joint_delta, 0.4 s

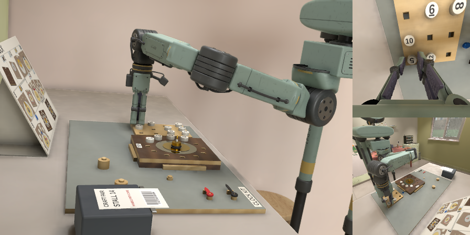R joints -22 104 85 97 76 93 111, 682 -240 46, 0 0 -100, 12 99 0, 29. Torso joints 617. Base. Camera 890 1080 383, -24 -94 -24, -97 22 11

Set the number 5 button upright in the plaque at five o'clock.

R500498501502502498499471 B500500500
